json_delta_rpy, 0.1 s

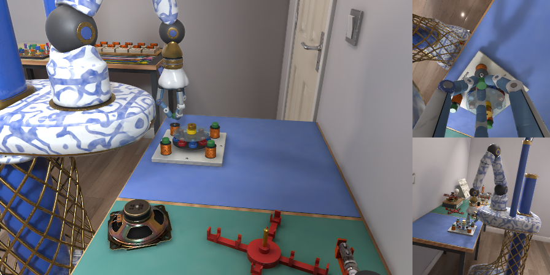R 252 203 87, 0 0 -100, 99 13 0, 15, tips 0 -14 146, 14 8 146, -14 9 146. Base. Camera 457 -748 471, -10 90 -44, 99 11 1

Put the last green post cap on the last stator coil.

{"arm": {"position": {"x": -0.4, "y": 0.3, "z": -4.8}, "grip": 0.00}}
